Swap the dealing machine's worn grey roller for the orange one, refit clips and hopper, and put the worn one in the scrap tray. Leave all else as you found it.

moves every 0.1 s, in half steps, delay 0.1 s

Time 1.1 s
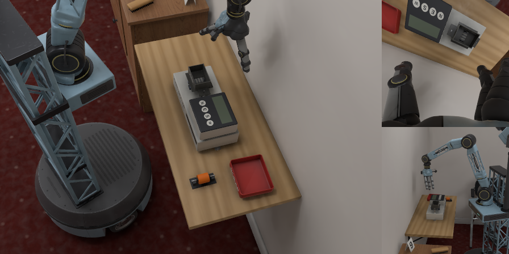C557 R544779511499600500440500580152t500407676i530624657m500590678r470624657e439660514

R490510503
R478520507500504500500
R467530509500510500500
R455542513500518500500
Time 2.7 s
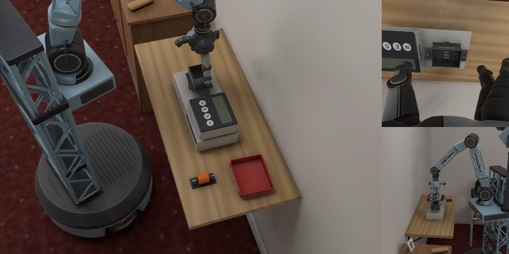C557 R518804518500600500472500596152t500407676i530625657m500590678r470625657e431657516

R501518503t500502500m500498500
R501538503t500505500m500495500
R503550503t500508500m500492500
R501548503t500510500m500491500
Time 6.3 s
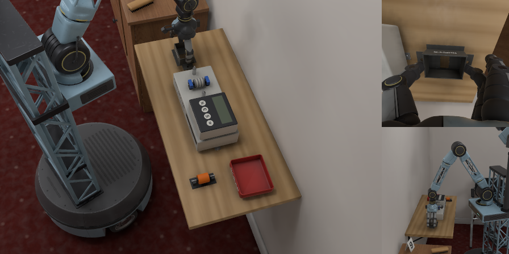C557 R503843572500600500472500596091t500439676i530599675m500554678r470599675e452671546

R501524498
R500512500
hold
hold
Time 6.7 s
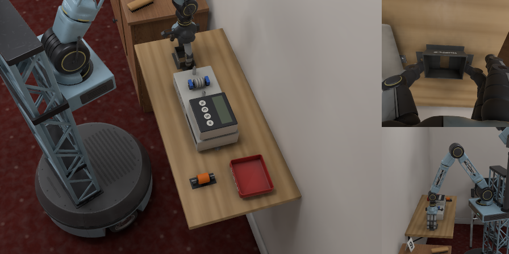C557 R503847572500600499472501596091t500439676i530599675m500554678r470599675e456674548

hold
R500506500t500511500m500483499
Rt500499500m500499500
Rm500501500
hold
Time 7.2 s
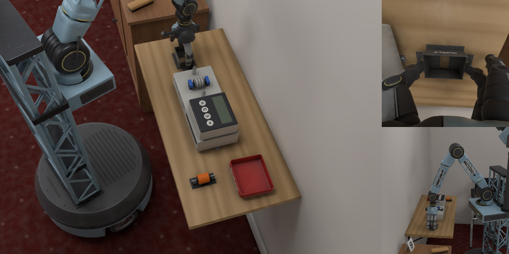C557 R503848572500600499472501596094t500437676i530599675m500555678r470599675e456675549

R499502497t500500501
Rt500499500m500501500
R500498500t500499500
R500494500
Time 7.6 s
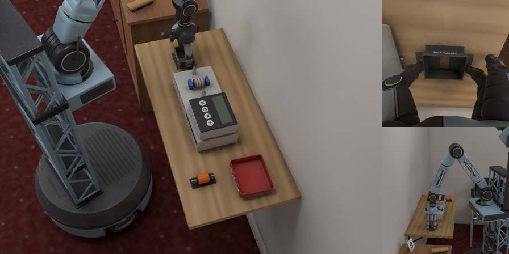C557 R503848572500600500472500596097t500436676i530599675m500556678r470599675e457675548

R499486497
R498476495t500490500i500525482m500508500r500525482
R497462486t500494500
R493448474t500499500i500520485r500520485
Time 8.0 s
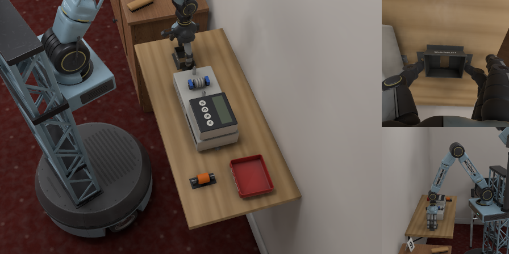C557 R503845572500600500472500596101t500434676i530605672m500559678r470605672e455673546

R489440455502500501500t500498501i500505496m500492501r500505496
R489436438t500493500i500502498m500501500r500502498
R494438425t500497499i500501499r500501499
R497442418501500503500t500503499
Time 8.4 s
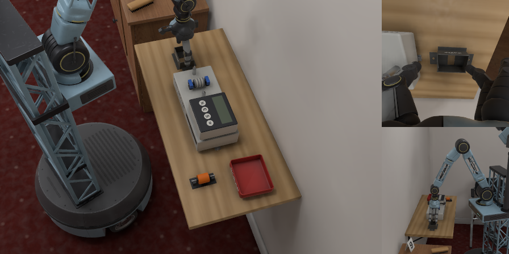C557 R501831561500600501472499596111t500427677i530623658m500561678r470623658e442663532

R503448413t500505500m500501500
R507454408502500501500t500506500m500501500
R514460407502500501500
R518466406
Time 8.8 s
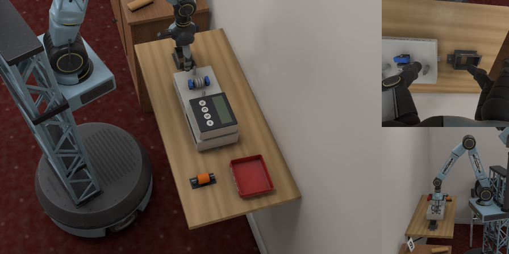C557 R501821544500600503472497596110t500431676i530624657m500564678r470624657e434659523

R526476409501502503500
R529486417
R528496431
R524504449
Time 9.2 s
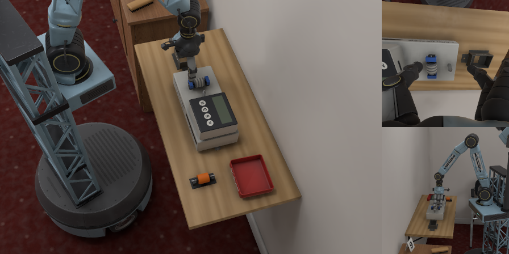C557 R507815523499600505472495596108t500433676i530624657m500564678r470624657e433658514

R516510468
R511510483
R505506493
hold
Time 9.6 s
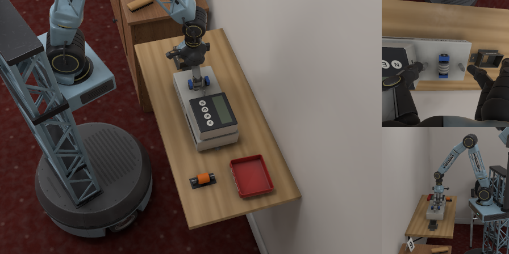C557 R510817516498600505472495596108t500433676i530624657m500564678r470624657e436659513

hold
hold
hold
R499514502t500502500m500497500
R499526502t500505500m500493500
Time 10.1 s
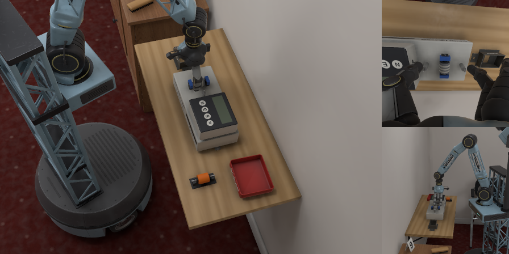C557 R510817516499600504473495596108t500433676i530624657m500564678r470624657e436659513

R500532500t500508500m500490500
R500532500t500510500m500489500
R499532502t500509500m500489500
R499530502t500507500m500489500
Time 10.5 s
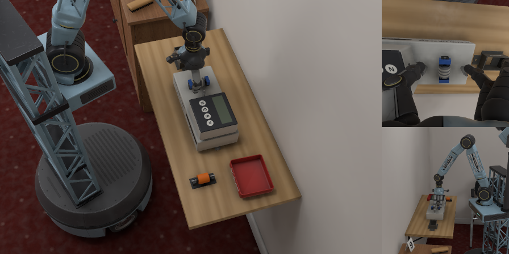C557 R510824516498600504473495596091t500440676i530624657m500555678r470624657e442661514

R500528500t500506500m500489500
R501524498t500506500m500489500
R500518500t500508500m500488500e514506508
R498510499t500510500m500488500
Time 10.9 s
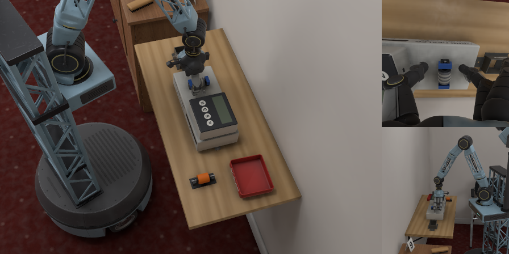C557 R510830517498600504472495596071t500447676i530624657m500542678r470624657e447663514

R500504500t500512500m500488500
Rt500512500m500489500
R500500500t500512500m500495500
Rt500512500m500499500
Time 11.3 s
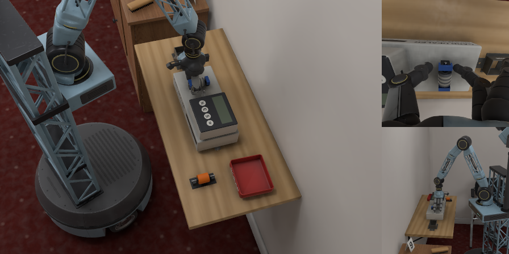C557 R510831517499600504473495596044t500459676i530624657m500527678r470624657e448664515

Rt500512500
Rt500503499m500494498
Rt500509496i500495504m500478492r500495504
R500498500t500520491i500493506m500462483r500493506
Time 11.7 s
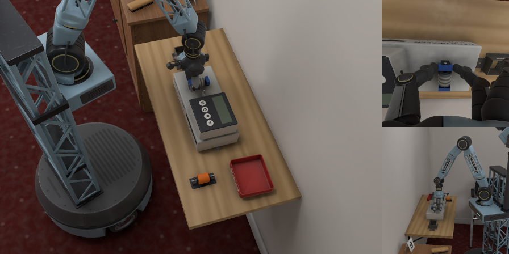C557 R510831517499600504473495596031t500471676i530624657m500525678r470624657e448664515

R500494500t500528487i500492506m500453474r500492506
R501486498i500492506m500455475r500492506
R501476498t500530487i500492506m500453474r500492506
R497472497i500492505r500492505
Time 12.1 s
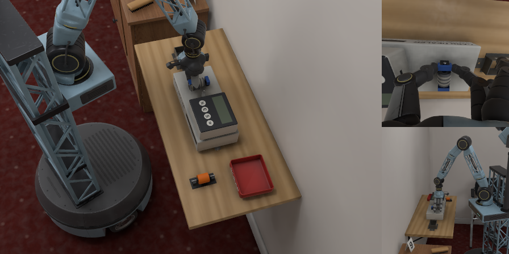C557 R510830517499600504473495596027t500473674i530615665m500523677r470615665e446663515

R489482496i500492505r500492505
R482492496i500492505r500492505
R473508492i500492505r500492505
R469526491i500492504r500492504
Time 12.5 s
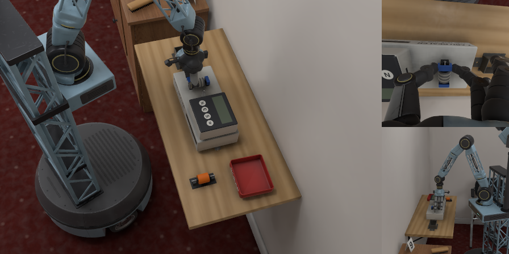C557 R508826516499600504472495596026t500473674i530606670m500523677r470606670e443661514

R477534493i500492504r500492504
R486530497
R494520498
R498512499
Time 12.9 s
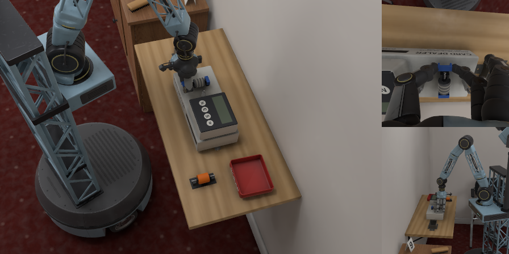C557 R503832515499600504472495596026t500473674i530597675m500523677r470597675e445662514

R498506499
R500502500
hold
hold
R500502500t500522491i500499500m500463482r500499500
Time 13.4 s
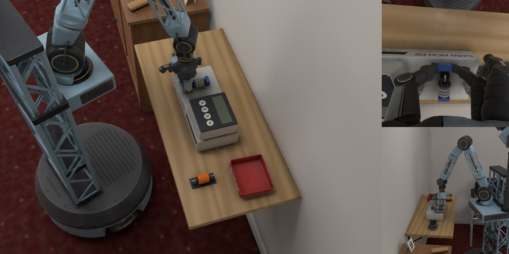C557 R503834515499600504473495596026t500473674i530596676m500523677r470596676e447663514

Rt500508498m500486496
Rt500499500i500501500m500500501r500501500
Ri500501500m500500499r500501500
Rt500499500m500500499
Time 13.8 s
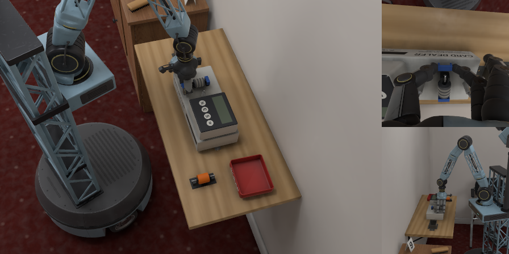C557 R503834515499600504472495596030t500471675i530596676m500525679r470596676e447663514

Rt500499500
R500498500t500497500m500501500
R500496500t500492501i500509495m500508500r500509495
R504488501t500486501i500517490m500514500r500517490
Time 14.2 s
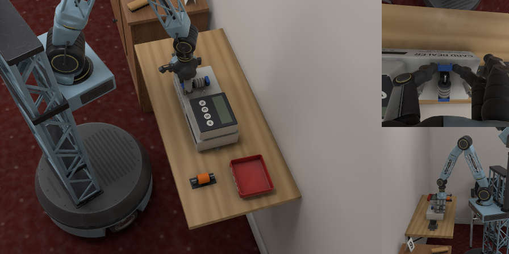C557 R503834515499600504472495596034t500469675i530596676m500526678r470596676e447663514

R509478504t500486501i500520488m500514500r500520488
R523466507t500491500i500518488r500518488
R539458510t500496500i500512491r500512491
R554450516t500499500i500507494r500507494
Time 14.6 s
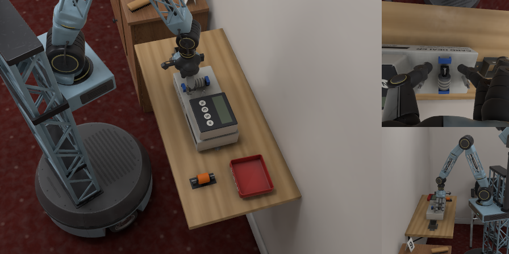C557 R506828515499600504473495596061t500456676i530619662m500541678r470619662e444662514

R565448520t500501500
R569460522
R563478520i500501499r500501499
R552504515
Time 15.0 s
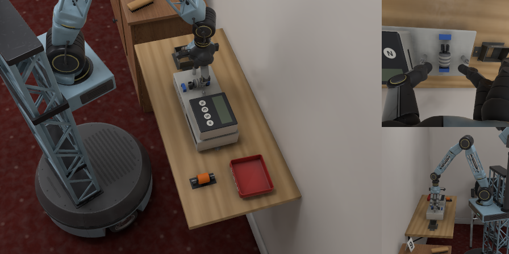C557 R520819520498600504473495596062t500456676i530624658m500541678r470624658e444662515

R538522512
R521526508
R507520503
R500510500
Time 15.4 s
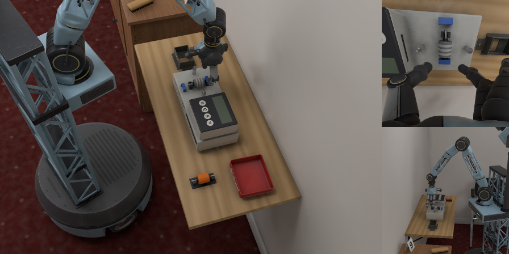C557 R527823522498600504473495596062t500456676i530624657m500541678r470624657e451665517

hold
hold
hold
hold
R501522498t500503500m500497500
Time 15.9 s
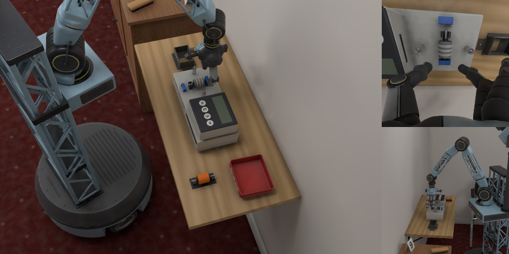C557 R527824522499600504473495596062t500456676i530624657m500541678r470624657e452666517

R501540496t500507500m500493500
R501538498t500510500m500490500
R500522500t500511500m500489500
Rt500512500m500489500
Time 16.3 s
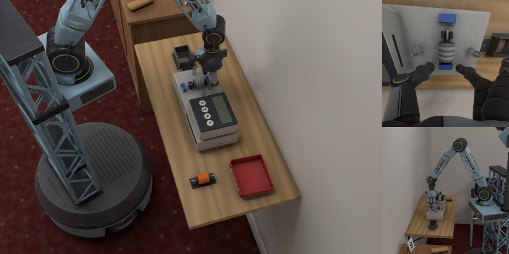C557 R527830521498600504473495596047t500463676i530624657m500534678r470624657e457668517

Rt500508500m500493500
Rt500508498i500498502m500488496r500498502
Rt500518494i500493506m500472489r500493506
Rt500528488i500493506m500457478r500493506
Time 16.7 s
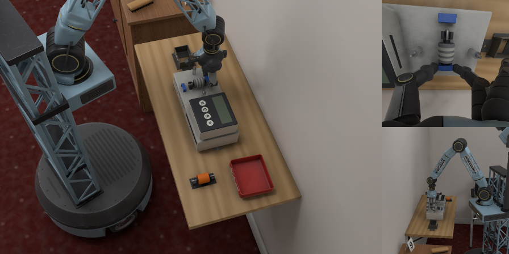C557 R527831521499600504473495596030t500472675i530624658m500525677r470624658e458669517

Rt500530486i500492506m500455475r500492506
R501492498t500531486i500492506m500454475r500492506e495496507
R501486498i500492506r500492506
R500478500i500492505r500492505
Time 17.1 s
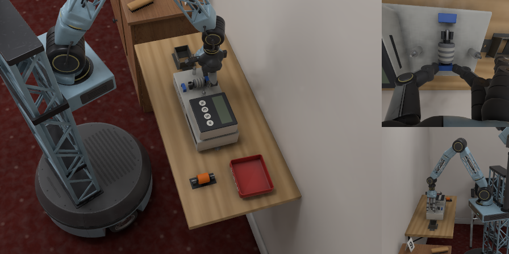C557 R527831521498600504473495596027t500474675i530613666m500524677r470613666e458669518

R500468500i500492505r500492505
R507478503i500492505r500492505
R519492507i500492505r500492505
R529512509
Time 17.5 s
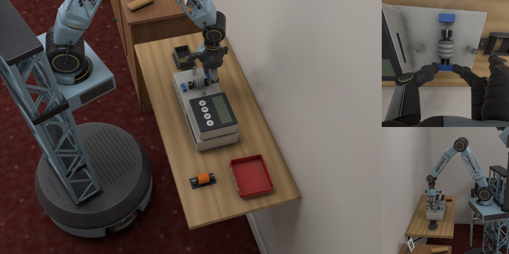C557 R528826522499600504473495596027t500474675i530604672m500524677r470604672e455667518

R531526509
R523534507
R514530503
R506520500
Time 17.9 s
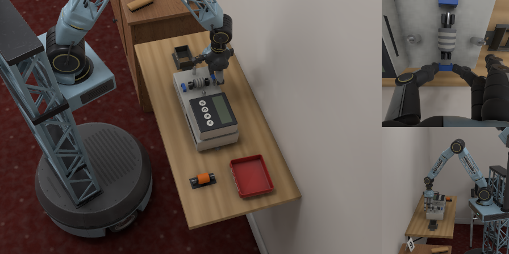C557 R534832523498600504473495596027t500474675i530599675m500524677r470599675e461671519

R502512501
hold
hold
hold
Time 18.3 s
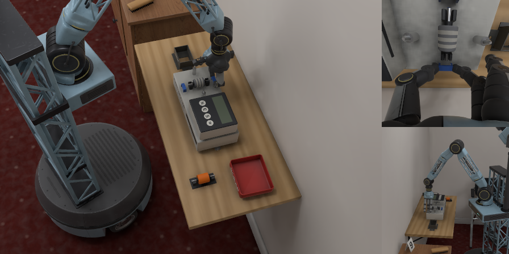C557 R534834523499600504473495596027t500474675i530599675m500524677r470599675e464672519

R498502499t500516494m500475490
Rt500500501m500499500
R500502500t500499500m500500501
Rm500500499
Rt500500499m500499499
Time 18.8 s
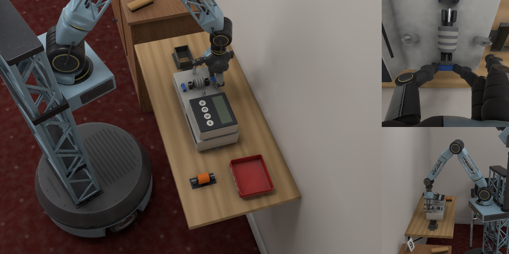C557 R534834523499600504473495596030t500473676i530599675m500527678r470599675e464673519

Rt500499499m500500499
R500498500t500495500i500502499m500504500r500502499
R500494500t500490500i500513492m500509500r500513492
R496486499t500487501i500514491m500512501r500514491
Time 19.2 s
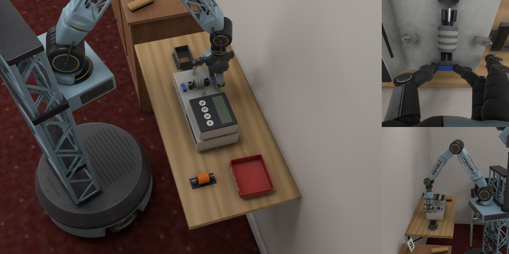C557 R534834523499600504473495596034t500471675i530599675m500528677r470599675e464673519

R489480496t500490501i500514491r500514491
R475472493498500499500i500513490r500513490
R463464490496500499500t500498500i500511491r500511491
R447458487496500499500
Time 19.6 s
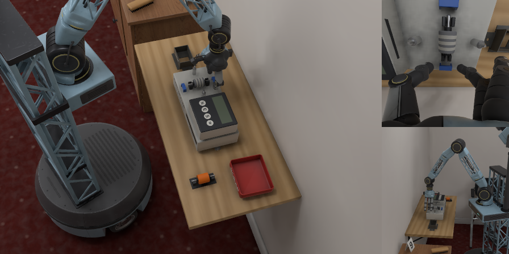C557 R532830522499600504473496596057t500459676i530617664m500539678r470617664e460670519

R441460482496500499500i500504496r500504496
R444474483496500500500i500502498r500502498
R454490487
R471504491497500501500
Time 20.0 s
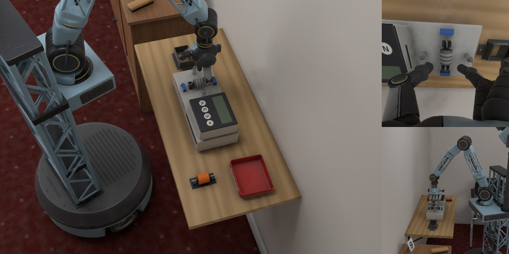C557 R520822519500600501472499596058t500459676i530624657m500540678r470624657e446663518

R485510494
R496508500
hold
hold
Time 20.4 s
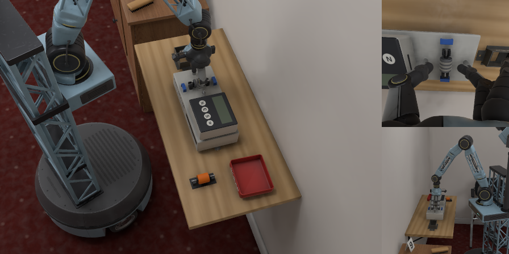C557 R516824518500600500472500596058t500459676i530624657m500540678r470624657e444662518

hold
hold
R500524500t500503500m500496500
R500546500t500507500m500492500
R500544500t500510500m500490500
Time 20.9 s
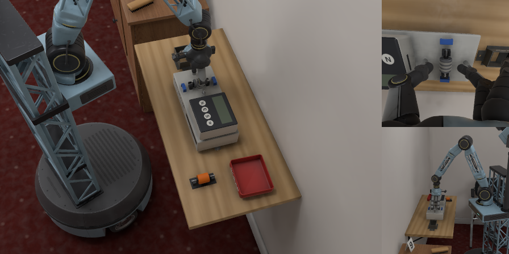C557 R516827518500600500472500596055t500460676i530624657m500538678r470624657e449664518

R500526500t500511500m500489500
R498510499m500498499
Rt500506499i500498502m500490497r500498502
Rt500512496i500494505m500478492r500494505
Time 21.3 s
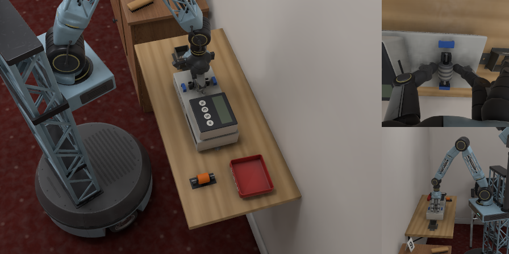C557 R516832518500600500472500596035t500471676i530624657m500529678r470624657e452665518

Rt500520492i500493506m500466486r500493506
R501494498t500522491i500492506m500466485r500492506
R501488498t500522492i500492506m500466485r500492506
R501480498t500521492i500492506r500492506
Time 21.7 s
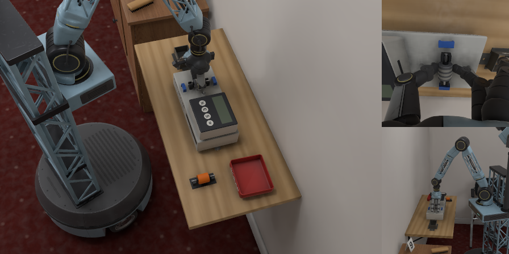C557 R516832518500600500472500596028t500473675i530617663m500525677r470617663e452665518

R499474497i500492505r500492505
R488466498i500492505r500492505
R475460493i500492505r500492505
R450462479i500492505r500492505
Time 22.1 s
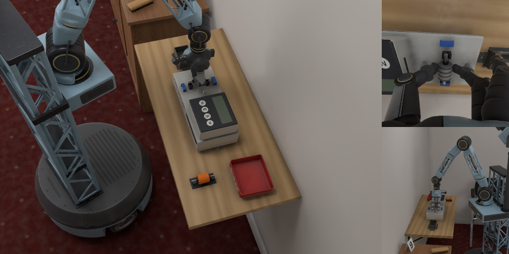C557 R515827518500600500472500596028t500473675i530607670m500525677r470607670e446663517

R430470465i500492504r500492504
R419490448
R420508435
R430526424i500497501r500497501
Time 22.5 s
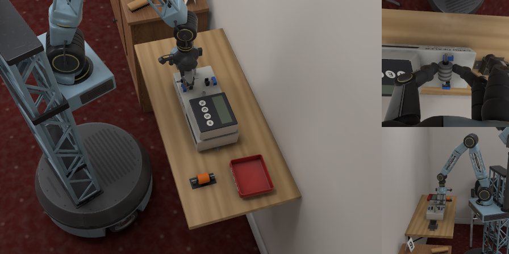C557 R501821511501600500472500596028t500473675i530598675m500525677r470598675e432657513

R444536417
R461546410
R473550408
R488552408
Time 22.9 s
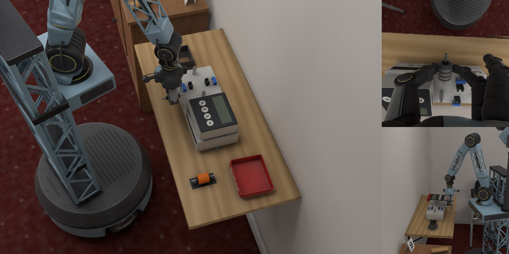C557 R488829491500600501472499596028t500473675i530595676m500525677r470595676e436658505

R501550408
R515550409e570534450
R526548409
R531544418
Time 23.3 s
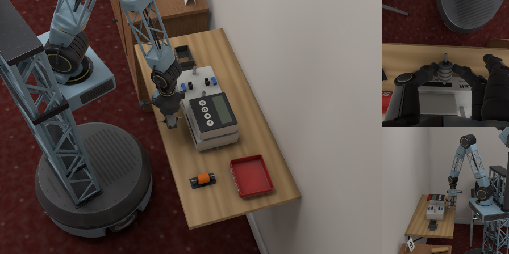C557 R488839473500600501472499596028t500473675i530595676m500525677r470595676e447663495

R535536430
R530530454
R521526472
R512518485
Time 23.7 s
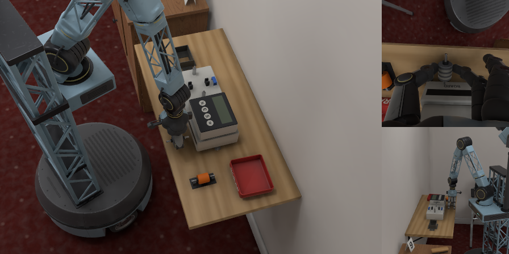C557 R495848458499600501472499596028t500473675i530595676m500525677r470595676e458671484

R503512497498500499500
hold
hold
hold
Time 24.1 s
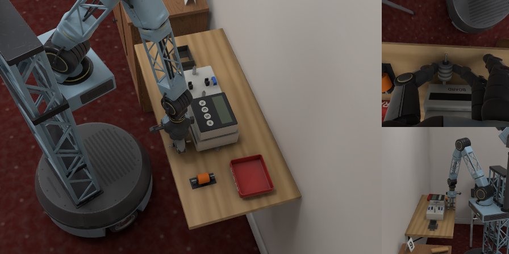C557 R496851457500600500472500596028t500473675i530595676m500525677r470595676e461674482

R500502500t500512496m500480493
R500504500t500501500m500498500
R500504500t500499500m500501500
hold
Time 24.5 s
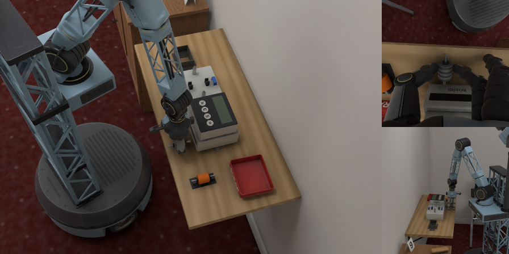C557 R496851456500600500472500596031t500472675i530595676m500527678r470595676e461674482

Rt500499500
Rt500499500m500500499
R500498500t500495500m500504500
R500494500t500490500i500514493m500510500r500514493
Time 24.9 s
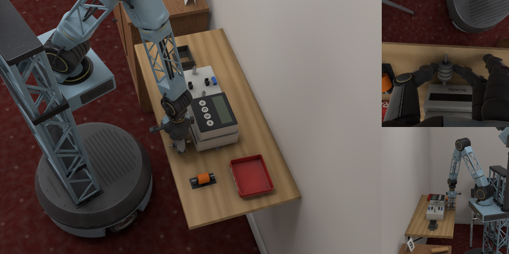C557 R496852456500600500472500596033t500470675i530595676m500527677r470595676e461674482

R500484500t500486501i500520489m500513501r500520489
R499472497i500520488m500511501r500520488
R499452487500498500500t500494501i500515489r500515489
R502440473500496500500i500510492r500510492
